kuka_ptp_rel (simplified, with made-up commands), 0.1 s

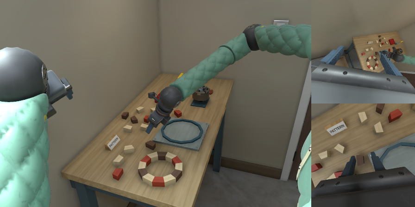R joints 77 52 -102 117 -139 67 83, 743 -231 914, 50 -4 -87, -8 -100 0, 46. L joints 38 42 -11 127 -113 90 32, 711 256 1270, 57 -49 -66, -39 -87 31, 110. Torso joints 790. Base. Camera 227 547 1539, 47 -75 -47, -86 -51 -5

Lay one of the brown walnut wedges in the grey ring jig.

R: PTP_REL {A1 -0.81, A2 -1.03, A3 0.08, A4 -0.52, A5 -0.40, A6 0.97, A7 1.59}
L: PTP_REL {A1 -0.06, A2 0.01, A3 0.02, A4 0.04, A5 -0.02, A6 -0.02, A7 0.00}
